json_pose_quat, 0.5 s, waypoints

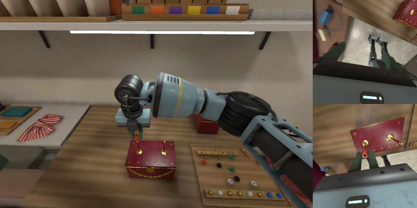R 471 28 1016, 0 0 -100, -15 -99 0, 21. L 289 301 1205, 0 0 -100, 0 -100 0, 110. Base. Head -7 37. Camera 153 -10 1409, 79 -10 -60, -12 -99 0
{"right": {"position": [0.471, 0.028, 1.016], "rotation": [0.000, -0.997, 0.075, -0.002], "gripper": 0.021}, "left": {"position": [0.289, 0.301, 1.205], "rotation": [0.001, 1.000, -0.001, 0.000], "gripper": 0.110}, "base": [0.000, 0.000, 0.000], "head": [-0.121, 0.650]}

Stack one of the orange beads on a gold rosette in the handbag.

{"right": {"position": [0.469, 0.028, 0.980], "rotation": [0.004, -0.997, 0.075, -0.002], "gripper": 0.000}, "head": [-0.122, 0.650]}
